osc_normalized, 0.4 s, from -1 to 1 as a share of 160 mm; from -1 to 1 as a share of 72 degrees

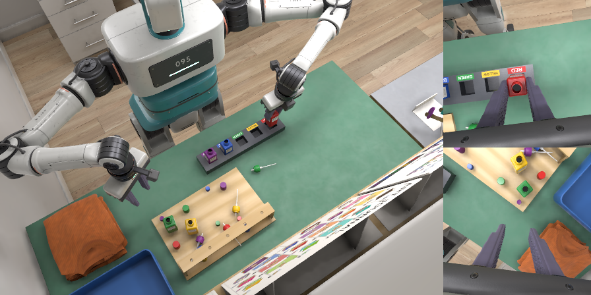R 376 -284 196, 0 0 -100, 52 -85 0, 45. L 303 237 102, -21 -1 -98, -2 100 0, 33. Base. Camera 836 -251 1178, -42 22 -88, 51 86 -3

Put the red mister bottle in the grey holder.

[0.000, -0.002, -0.002, 0.000, 0.000, 0.000, 0.30, 0.008, 0.006, -0.041, 0.000, 0.000, 0.000, 0.64, 0.000, 0.000, 0.000]
